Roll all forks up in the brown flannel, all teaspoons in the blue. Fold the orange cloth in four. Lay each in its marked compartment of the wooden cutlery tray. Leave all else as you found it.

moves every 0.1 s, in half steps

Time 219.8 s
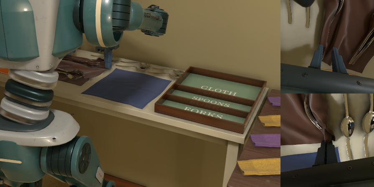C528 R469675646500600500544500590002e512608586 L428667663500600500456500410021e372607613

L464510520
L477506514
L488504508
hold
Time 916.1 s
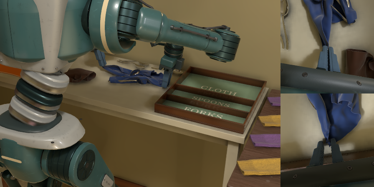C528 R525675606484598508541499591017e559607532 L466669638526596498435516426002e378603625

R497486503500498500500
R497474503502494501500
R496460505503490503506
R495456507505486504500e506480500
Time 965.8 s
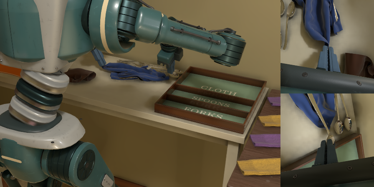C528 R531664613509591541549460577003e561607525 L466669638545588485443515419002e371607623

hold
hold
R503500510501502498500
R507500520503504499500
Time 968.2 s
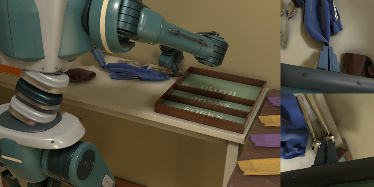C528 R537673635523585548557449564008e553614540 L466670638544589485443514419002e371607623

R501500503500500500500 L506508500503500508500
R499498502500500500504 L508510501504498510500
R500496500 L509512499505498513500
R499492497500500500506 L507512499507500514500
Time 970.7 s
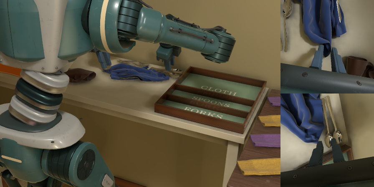C528 R530666626510591540546460579023e557609536 L469670638528596494442512420019e382604625

R485500485490484504500 L507474494498500499503
R485500485489484506500 L507480492
R485498485489484506500 L508486490499498502500
R485498485490484504500e503488503 L514494486499492502500
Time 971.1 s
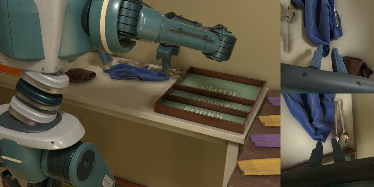C528 R527665623502594534537468587023e557608536 L471665636528596493442511419022e383601626

R485498485490484504504 L522498483500486500500
R486500488490484504500 L530500475497480501500
R486500488491486505503 L536500469496472500500
R487498488491488505500 L539500468496468500500
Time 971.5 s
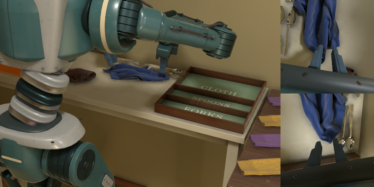C528 R523665620495596527527476593027e557607537 L477665631528596496456509411022e387602625

R489498489492488503500 L540500467496466500500
R490500492493490501500 L537500468497468501500
R494500493495492502503 L533500472497470501500
R495500496497496503500 L525500482497478501500
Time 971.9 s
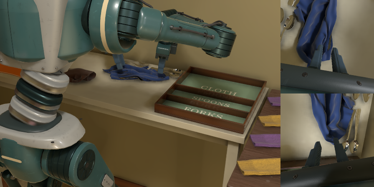C528 R521665618491597521520481596030e557606538 L485665624528596500478506403022e395603624

R497500497497498501500 L515500489497486501500
L507500492498492499500
hold
hold
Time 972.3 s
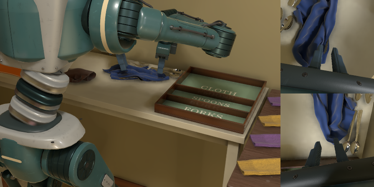C528 R521665618490598520519482596030e557606538 L488665623528596501486505401022e397604624

hold
R503508503497496501500 L500502500504500502500
R503518508495492502497 L501506498508500501500
R504526510495490502500 L502510496513500501500
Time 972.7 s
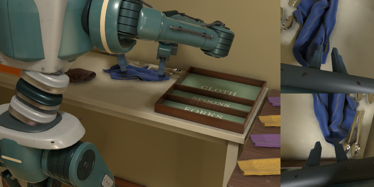C528 R521667619488598517516485598027e556607539 L488666623528596505486509401022e398604624

R504532512495490502500 L502510494515498500497
R503530510496492500500 L505512493518498499500
R502526505 L505512493518498499500
R501522503500500500500 L503512493517498501500e512496498
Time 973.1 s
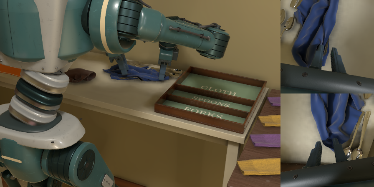C528 R522674621487598514511487599027e554609542 L488669621528594518487522403019e399605623

R499520502 L502510496515498500497
R499516502 L501506498509500499500
R497512501
R497506501 L501500498502500501500
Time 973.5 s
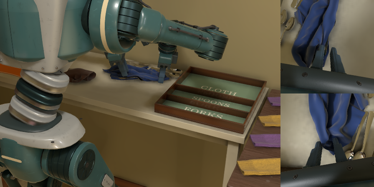C528 R522677621487598514511487599027e553611543 L489670621528593524488528405016e401604623

R500502500
hold
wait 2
R500502500500500500493
hold
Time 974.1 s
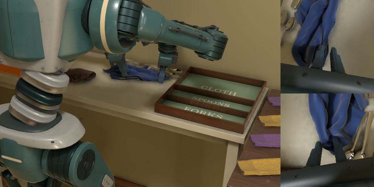C528 R522677621487598514511488599025e553611543 L489670620528593524487528405016e401604623

hold
R502500501500500500493
hold
R499500502500500500495
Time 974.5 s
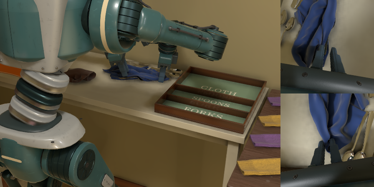C528 R522677621487598514511488599013e553611543 L489670621528593524488528405016e401604623

hold
R500500500500500500497
hold
hold
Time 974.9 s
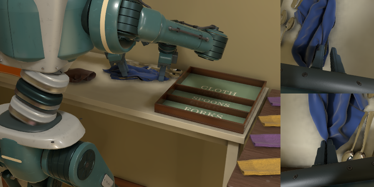C528 R522677621487598514511487599003e553611543 L489670621528593524488528405016e401604623

hold
R501502498500500500497
hold
R500502500
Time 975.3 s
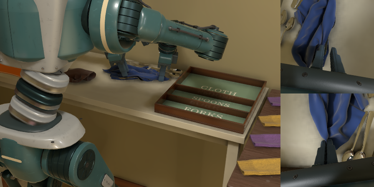C528 R522677621487598514511487599003e553611543 L489670621528593524488528405016e401604623

R500502500500500500504
L499502502496498500500
L501506503488498504500
L502512505484496507497
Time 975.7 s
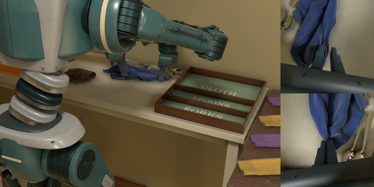C528 R522677621487598514511487599003e553611543 L489671621526595519488522403016e401605623

L502516505484496508500
R500502500 L502516505487496505500
L503514503493498501500
L501514503
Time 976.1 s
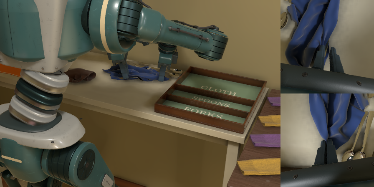C528 R522677621487598514511487599003e553611543 L489674622522597512490514402013e403606622

L501514503
L501512503
L501508503
L499506502
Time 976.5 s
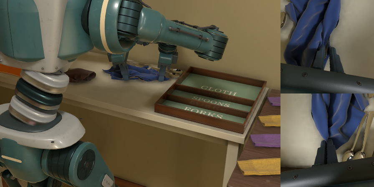C528 R522677621487598514511487599003e553611543 L489676622522597512490514402013e404607621

L499506502
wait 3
L499504502499500502495
L501502503
hold
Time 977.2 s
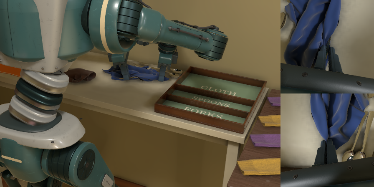C528 R522677621487598514511487599003e553611543 L490676623522597512490514402008e404607621

L499502502500500500497
hold
hold
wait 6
L496500500500500500497
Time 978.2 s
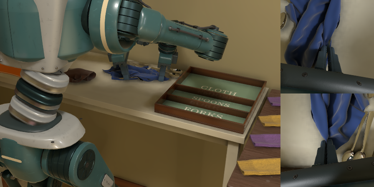C528 R522677621487598514511487599003e553611543 L490676623522597512490515402006e404607621

L492498499
L487494499
L486490498
L487490499
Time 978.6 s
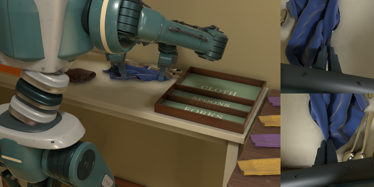C528 R521677621487598514511487599003e553611543 L487675623522597512490515402006e401607622

L491492501
L496496500
hold
hold
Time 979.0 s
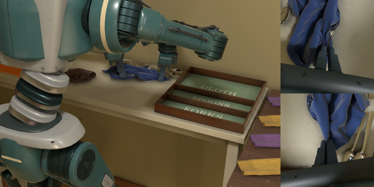C528 R521677621487598514511487599003e553611543 L486674623522597512490515402006e400606622

hold
L494500500
L489498500
L483496499
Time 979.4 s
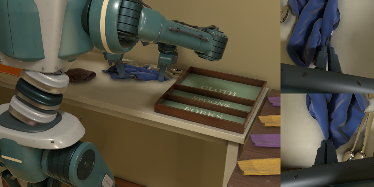C528 R521677621487598514511487599003e553611543 L485674623522597512490515402006e399606623

L480496501
L480498502
L484498502
hold
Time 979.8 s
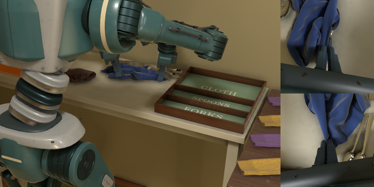C528 R521677621486598514511487599003e553611543 L482673623523597512490515402006e396606623

R509502499499500497500
R509502499
hold
hold
R509500499499502497490 L491502501
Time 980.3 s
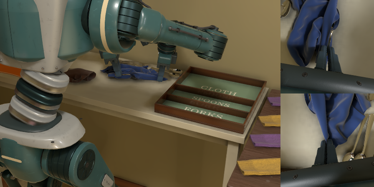C528 R521677621486598514511488599003e553611543 L482673623523597512490515402006e396606623

L488502502
L487502501
L487502501
hold
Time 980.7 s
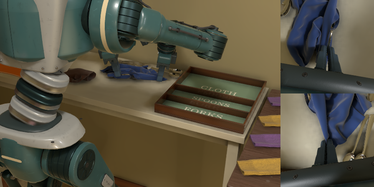C528 R520677621485598513511488599003e552611543 L481673623524596512490515402006e395606624

R513502501
hold
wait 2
L493500501
L490500503
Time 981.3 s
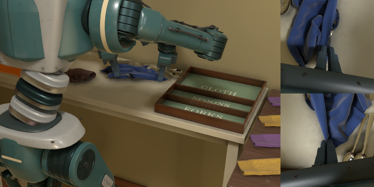C528 R521677621486598513511488599003e552611543 L481673623523597512490515402006e394606624

L488500502
L488502502
L488502502
hold
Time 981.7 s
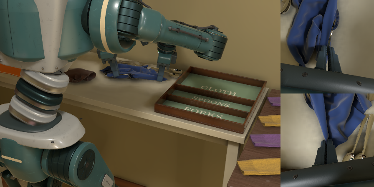C528 R520677621486598513511488599003e552611543 L480672623524596512489515402006e393606624

hold
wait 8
L490502503
L487502501
L484502502
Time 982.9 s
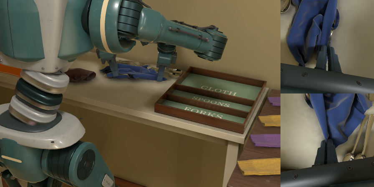C528 R520677621485598513511488599003e552611543 L479672623524596512490515402006e393606624

hold
L488502502
hold
hold
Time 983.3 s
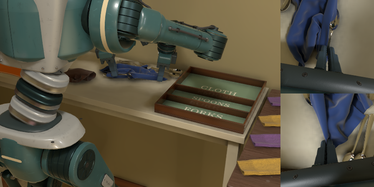C528 R520677621486598513511488599003e552611543 L479672623524596512490515402006e392606624

hold
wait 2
L493502501
L488502502
L488502502
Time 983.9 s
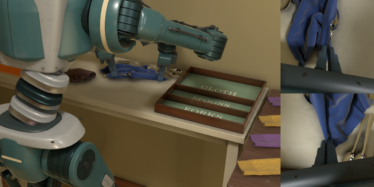C528 R521677621486598513511488599003e552611543 L478672623523596512490515402006e391606624

L488502502
L488502502
hold
hold
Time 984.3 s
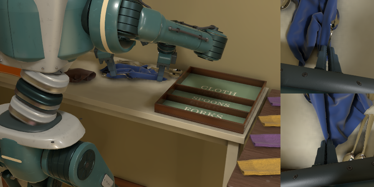C528 R520677621486598513511488599003e552611543 L477672623524596512489515402006e391606624

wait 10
L490502503
L487502501
L487502501
L486502503
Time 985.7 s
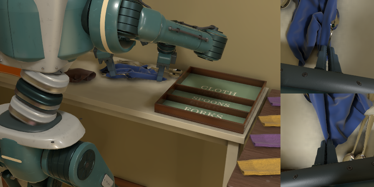C528 R520677621485598513511488599003e552611543 L477672623524596512489515402006e390606624

L486502503
hold
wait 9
L486502503
L484502502e496488505
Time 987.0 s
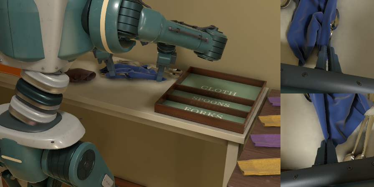C528 R520677621485598513511488599003e552611543 L476672623524596512489515402006e389606624

L481502503e496488505
L481502503e493496501
hold
L486504503500498506500
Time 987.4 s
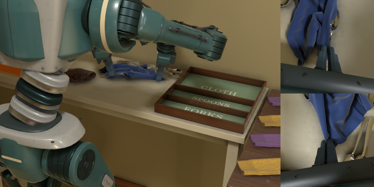C528 R519677621484598513511488599003e552611543 L476672623525596512489515402006e389604625

R520502499500502494500
hold
hold
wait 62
L483502504
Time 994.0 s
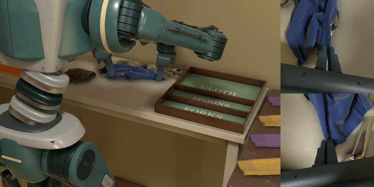C528 R519677621485598514510488599003e552611543 L476672623524596512490515402006e389605625

L481502503
L481502505
L479502504
hold
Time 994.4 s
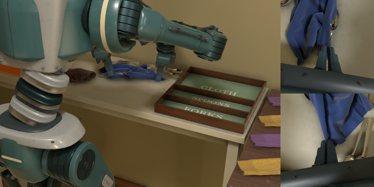C528 R519677621484598514510488599003e552611543 L475672623525596512489515402006e388604625

hold
L483504504
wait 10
L481504503
L479504504
L476504505
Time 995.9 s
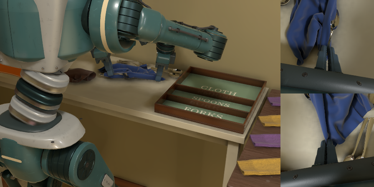C528 R519677621484598514510488599003e552611543 L474672623525596512489515402006e387604625

L474504505
hold
hold
hold
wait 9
